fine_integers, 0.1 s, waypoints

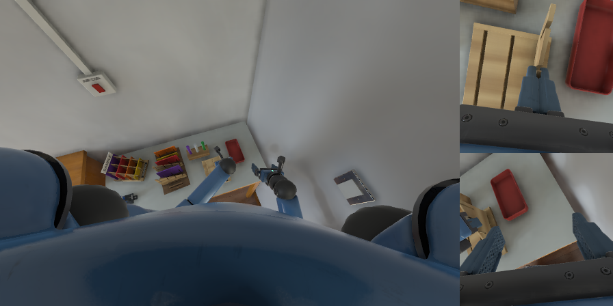R 377 -143 203, 66 19 -73, 10 -98 -16, 94. L 437 74 83, 44 19 -88, 40 -92 0, 4. Base. Camera 92 4 924, 44 3 -90, 7 -100 0
37669,-14346,20330,-27545,-586,-10578,9400,43676,7393,8334,-28875,-6044,-7319,377,0,0,0

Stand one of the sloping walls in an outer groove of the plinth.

37675,-14329,20334,-27567,-431,-10601,9400,43686,7385,8221,-28879,-6044,-7333,0,-43,37,2
